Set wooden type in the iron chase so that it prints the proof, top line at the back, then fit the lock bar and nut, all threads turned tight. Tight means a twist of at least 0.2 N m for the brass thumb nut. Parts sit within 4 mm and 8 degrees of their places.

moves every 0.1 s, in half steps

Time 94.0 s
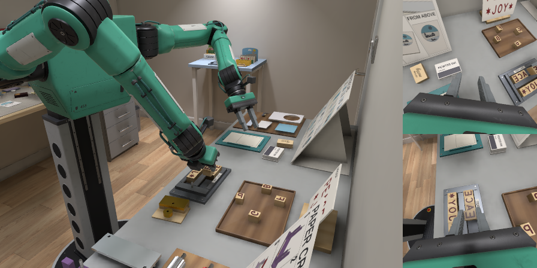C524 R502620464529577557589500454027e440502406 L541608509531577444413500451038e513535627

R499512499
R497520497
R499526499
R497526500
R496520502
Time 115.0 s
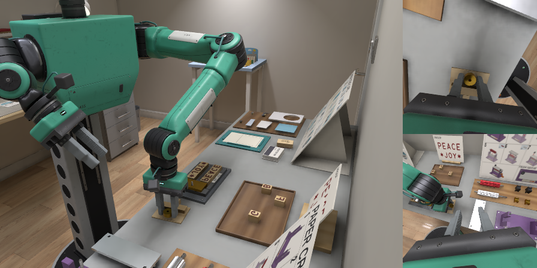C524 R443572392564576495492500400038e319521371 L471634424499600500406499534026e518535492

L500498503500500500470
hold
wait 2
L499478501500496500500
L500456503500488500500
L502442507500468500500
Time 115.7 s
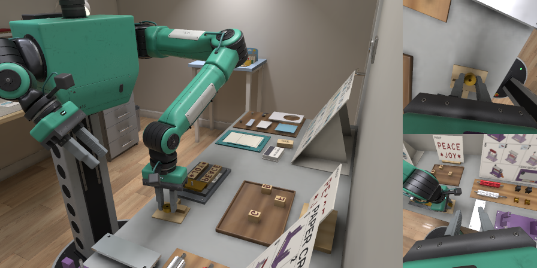C524 R443572392564576495492500400038e319521371 L471628424499600500404499528026e519532492

L505444515500448500500
L514456532500426500500e518460527
L524472548500408500500
L530488557500400500500
L528496558500398500500
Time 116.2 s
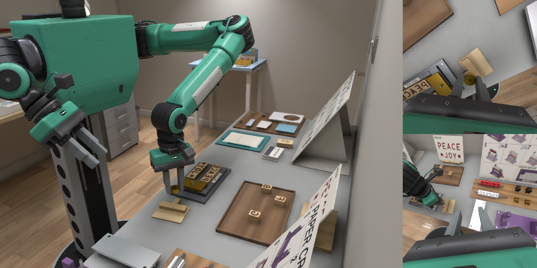C524 R443572392564576495492500400038e319521371 L476620434500600500412500452026e524523501

L528500558501398501500
L528500558501400501500e522490541
L528502558503410500500
L527504557501422499500
L524508551500442500500
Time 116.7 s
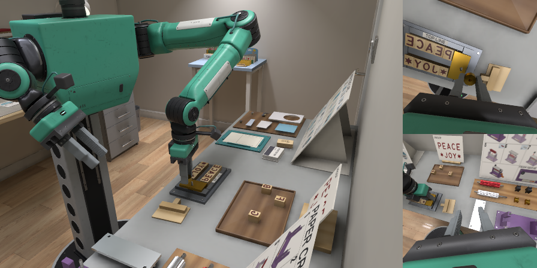C524 R443572392564576495492500400038e319521371 L484621449500600500475500403026e531521513

L519506541500462500500
L511504523500482500500
L503500508500494500500
hold
hold
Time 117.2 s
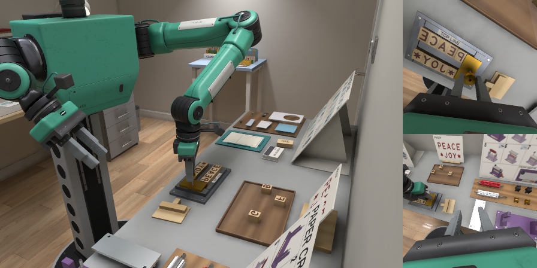C524 R443572392564576495492500400038e319521371 L486622453500600501487501401026e534521518

hold
L500502503
L503508503
L503510503
L500510503
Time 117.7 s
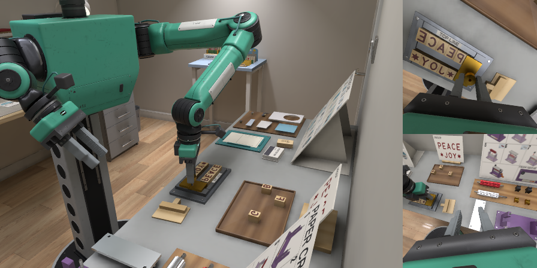C524 R443572392564576495492500400038e319521371 L487624453500600500487500401026e534522518

L499510501
L499510501
L500508503
L500508503
L500506503
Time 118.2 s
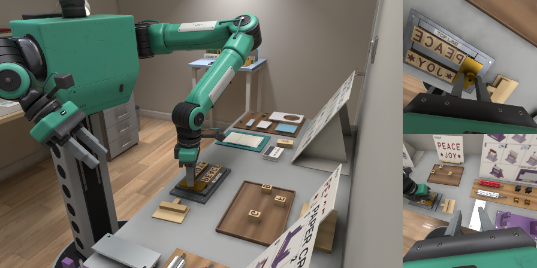C524 R443572392564576495492500400038e319521371 L486627453500600500487500401026e533524518

hold
hold
L500500503500544500500e497496494
L500502503500588500500
L500502503499604499500
R500498503 L500502503500604500500e498494496
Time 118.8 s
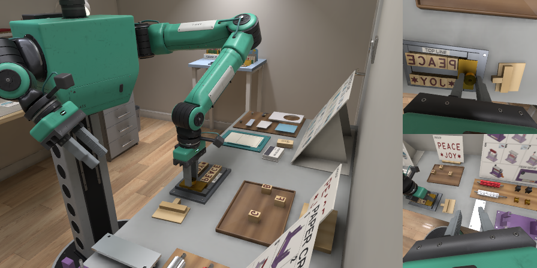C524 R443572392564576495492500400038e319521371 L486627453500600500441500419026e533523517

L499502501500604500500
L500502500500604500500
L500502500500604500500e498496496
L499502501500604500500
L497502500500604500500
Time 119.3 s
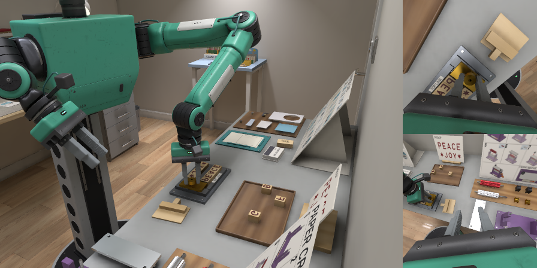C524 R443572392564576495492500400038e319521371 L487627453500600501400500503026e533521516

L497502500500604500500e498496496
L497502500500604500500
L497502500500604500500e498496496
L497502500499606501500
L496502502499606501500e497498494
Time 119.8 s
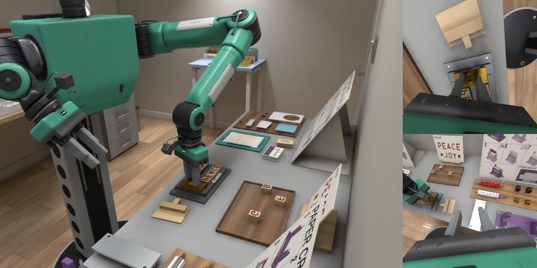C524 R443572392564576495492500400038e319521371 L487627453500600501445500584026e532520515

L496502502500604500500
L496502502500604500500
L494502503499604501500
L494502503500604500500e498496496
L494502503500604500500
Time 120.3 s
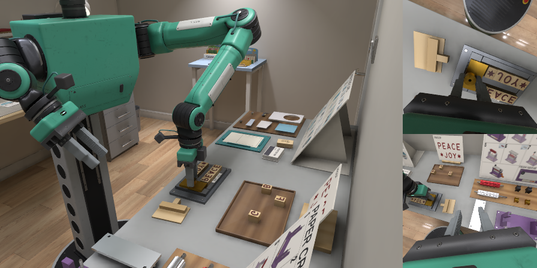C524 R443572392564576495492500400038e319521371 L487627453501600500538500593026e531519515

L494502503500606500500
L494502503500606500500
L496502504500604500500e497498494
L496502504500604500500
L496502504501604499500
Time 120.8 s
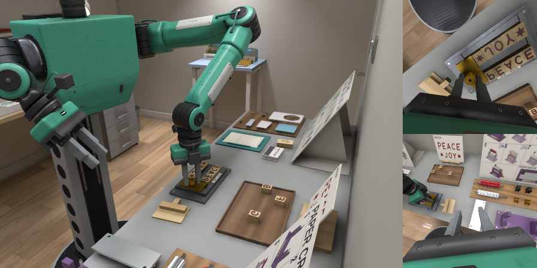C524 R443572392564576495492500400038e319521371 L487627452500600499598500522026e531518514

L496502504501604499500
L497502506500598500500e498502496
L497502506500562500500
hold
L499502504500504500500
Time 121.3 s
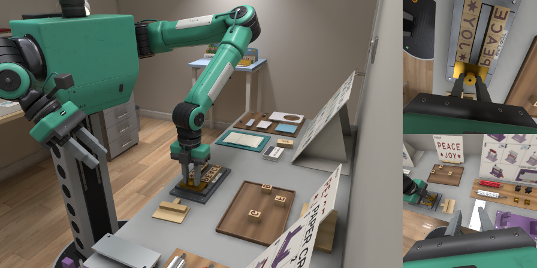C524 R443572392564576495492500400038e319521371 L487627452500600499590500457026e531517514

hold
hold
L500498503
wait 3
L500498503500500500510
hold
